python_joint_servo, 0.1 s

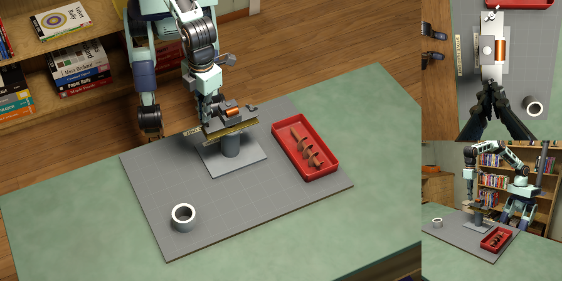R joints 15 54 37 56 -30 77 76, 675 19 220, 1 1 -100, 87 49 1, 3. Torso joints 384. Base. Camera 1741 -119 1388, -64 9 -77, 18 98 -3
arm.servo_j([0.263, 0.949, 0.646, 0.981, -0.520, 1.344, 1.331])
arm.gripper.move(0.003)
torso.move(0.384)
base.move(0.000, 0.000, 0.000)

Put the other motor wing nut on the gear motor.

arm.servo_j([0.269, 0.954, 0.672, 0.999, -0.543, 1.335, 1.353])
arm.gripper.move(0.000)
torso.move(0.383)
